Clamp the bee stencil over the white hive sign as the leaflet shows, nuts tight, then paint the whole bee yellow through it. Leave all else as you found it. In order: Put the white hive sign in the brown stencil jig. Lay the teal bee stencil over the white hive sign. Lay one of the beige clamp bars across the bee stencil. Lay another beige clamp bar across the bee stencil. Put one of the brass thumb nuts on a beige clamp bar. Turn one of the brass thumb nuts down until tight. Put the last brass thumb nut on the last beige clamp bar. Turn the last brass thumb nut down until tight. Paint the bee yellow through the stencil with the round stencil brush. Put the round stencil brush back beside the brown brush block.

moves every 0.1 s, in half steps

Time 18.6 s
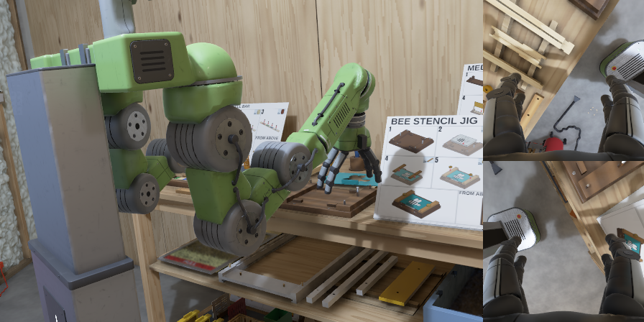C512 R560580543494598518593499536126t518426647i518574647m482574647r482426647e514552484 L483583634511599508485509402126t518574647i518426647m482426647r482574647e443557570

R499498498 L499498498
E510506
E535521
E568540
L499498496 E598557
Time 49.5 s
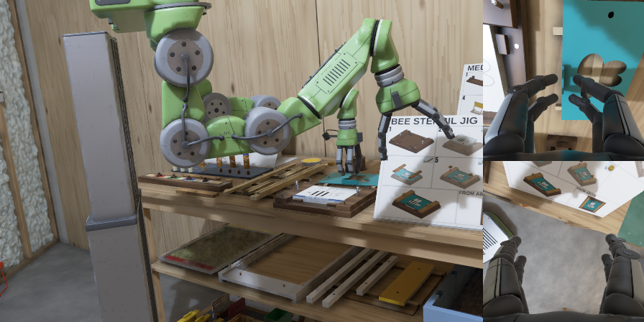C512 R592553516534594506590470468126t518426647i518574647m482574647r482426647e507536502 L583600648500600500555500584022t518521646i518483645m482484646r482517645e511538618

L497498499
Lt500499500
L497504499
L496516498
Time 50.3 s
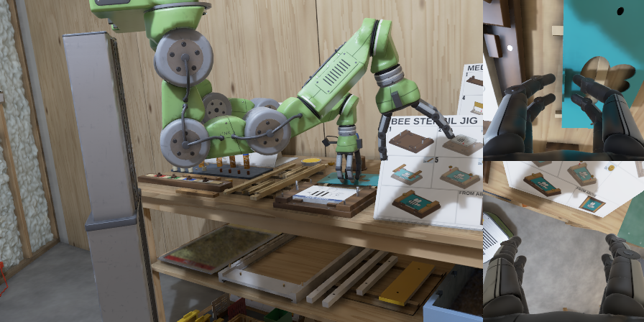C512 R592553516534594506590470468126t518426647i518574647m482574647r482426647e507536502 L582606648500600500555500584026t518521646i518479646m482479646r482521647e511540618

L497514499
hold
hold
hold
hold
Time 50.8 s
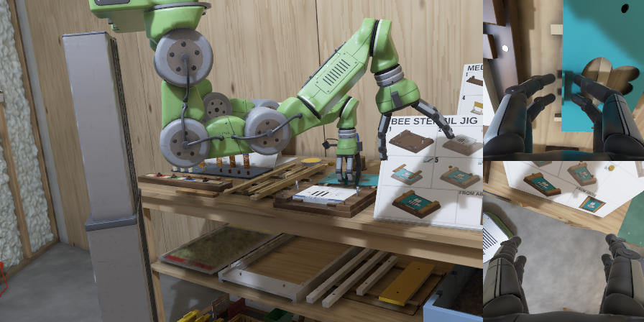C512 R592553516534594506590470468126t518426647i518574647m482574647r482426647e507536502 L582608648500600500555500584026t518521646i518479646m482479646r482521646e511541618

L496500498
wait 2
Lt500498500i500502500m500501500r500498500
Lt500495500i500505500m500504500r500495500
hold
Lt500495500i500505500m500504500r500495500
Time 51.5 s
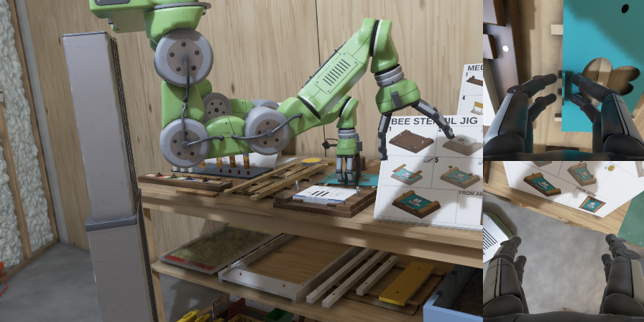C512 R592553516534594506590470468126t518426647i518574647m482574647r482426647e507536502 L582608648500600500555500584018t518517646i518483646m482482646r482518646e511541618

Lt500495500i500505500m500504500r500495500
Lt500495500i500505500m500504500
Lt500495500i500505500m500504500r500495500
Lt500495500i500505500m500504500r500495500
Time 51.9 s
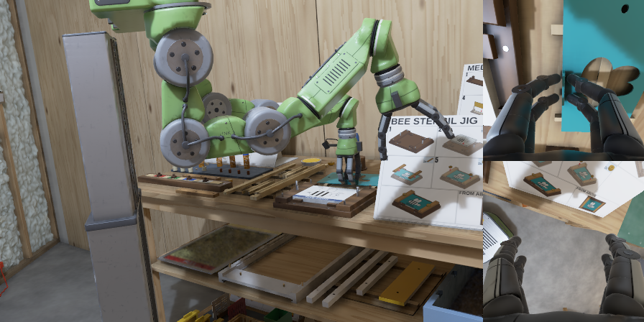C512 R592553516534594506590470468126t518426647i518574647m482574647r482426647e507536502 L582608648500600500555500584007t518512646i518488647m482486646r482513646e511541618

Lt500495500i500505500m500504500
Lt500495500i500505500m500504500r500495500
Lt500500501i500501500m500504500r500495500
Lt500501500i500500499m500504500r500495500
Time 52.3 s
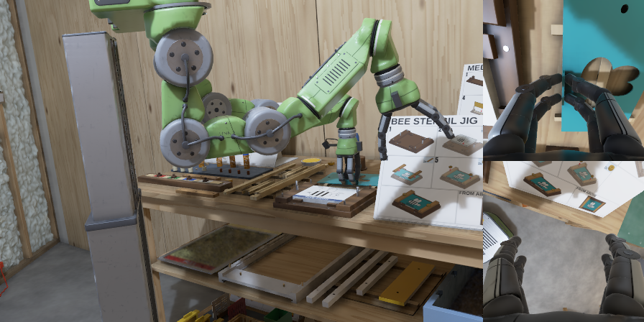C512 R592553516534594506590470468126t518426647i518574647m482574647r482426647e507536502 L582608648500600500555500584001t518508647i518491647m482490646r482508647e511541618

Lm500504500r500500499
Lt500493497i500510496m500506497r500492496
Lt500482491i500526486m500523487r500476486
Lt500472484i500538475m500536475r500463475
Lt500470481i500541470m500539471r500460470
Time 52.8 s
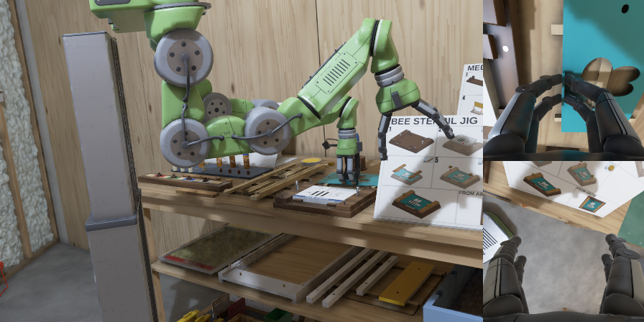C512 R592553516534594506590470468126t518426647i518574647m482574647r482426647e507536502 L582608648500600500555500584000t518506646i518493646m482493646r482506645e511541618

Lr500461471
L496496498
L495480496t500472482i500541470
L493458492501500497500
L483432478502502492500
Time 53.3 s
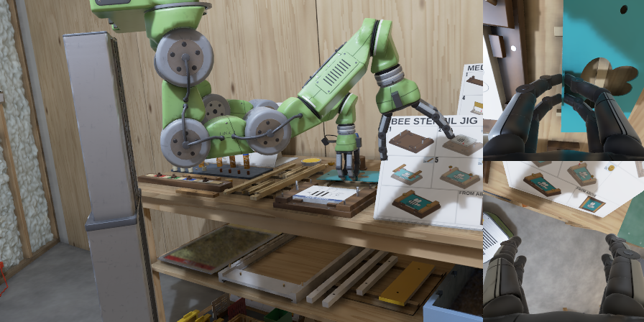C512 R593553516534594506590470468126t518426647i518574647m482574647r482426647e507536502 L582603647501600501555499584000t518506646i518493646m482493645r482506645e510541617

L467420459504502486500
L453416442505504481500
L446420430507504480500
L439432422506504483500
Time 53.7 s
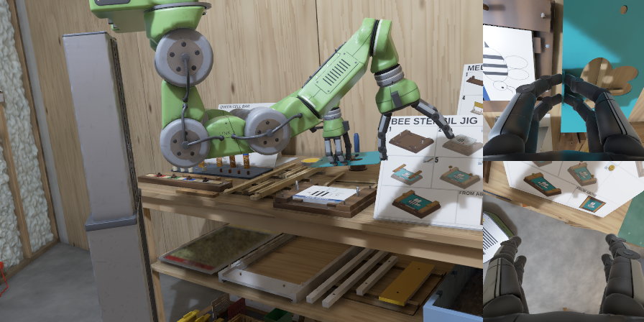C512 R592553516534594506590470468126t518426647i518574647m482574647r482426647e507536502 L572586635516599505556487582000t518506646i518493646m482493645r482506645e495546608

L438448416504506486500
L434472413500506496500
L433492411498506504500
L434512409495506512500
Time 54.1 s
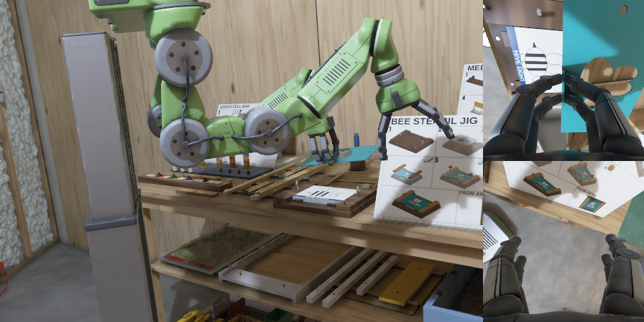C512 R592553516534594506590470468126t518426647i518574647m482574647r482426647e507536502 L559582618519598505559485579000t518506646i518493646m482493645r482506645e479550599

Re502502499 L435526410494506517500e455496473
L438538416494506522500
L442544423493504525500
L457544441496504521500
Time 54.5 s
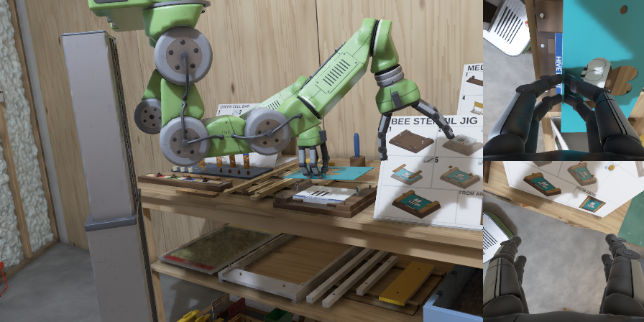C512 R592553516534594506590470468126t518426647i518574647m482574647r482426647e507536502 L546589601504600500563497578000t518506646i518493646m482493645r482506645e470550595

L475536464496502514500
L486522483
L493508495499500503500
hold
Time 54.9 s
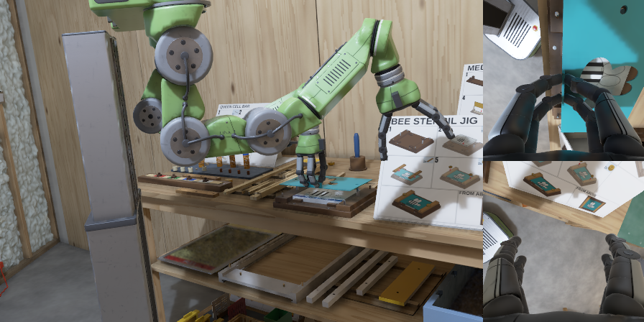C512 R593553516534594506590470468126t518426647i518574647m482574647r482426647e507536502 L544593598500600500563500577000t518506646i518493646m482493645r482506645e469551594

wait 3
Li500541469m500538473r500462472
L500498500
hold
L498498501
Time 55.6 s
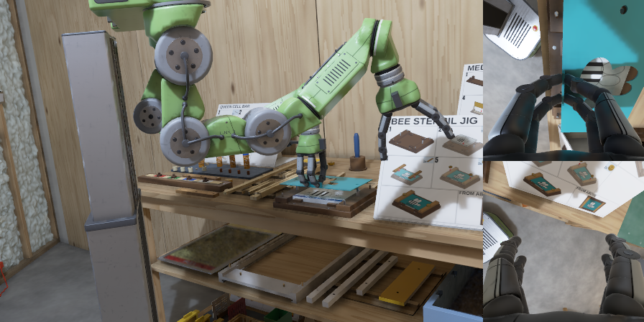C512 R592553516534594506590470468126t518426647i518574647m482574647r482426647e507536502 L544593598500600500563500577000t518506646i518493646m482493645r482506645e470550594

hold
hold
L498502501503500498500
L498506501505500497500
L498508501
